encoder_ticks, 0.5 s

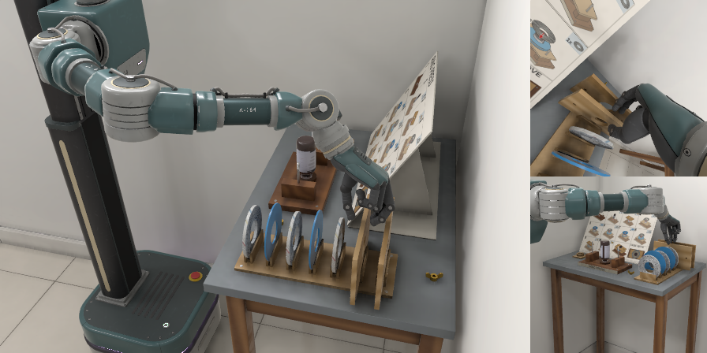R joints 91 36 -100 66 61 -58 36, 740 -243 916, 0 -27 -96, 100 3 -1, 27, tips 15 24 124, 24 65 126, 6 67 125, -10 40 66, -22 39 59. Torso joints 652. Base. Camera 842 -1023 1540, -29 77 -56, 95 32 -5
3086,2454,910,2800,2738,1388,2452,27,15,24,124,24,65,126,6,67,125,-10,40,66,-22,39,59,652,0,0,2048

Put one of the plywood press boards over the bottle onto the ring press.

3064,2456,912,2789,2729,1416,2449,11,15,31,124,24,53,126,6,59,125,-10,39,66,-22,39,59,652,0,0,2048
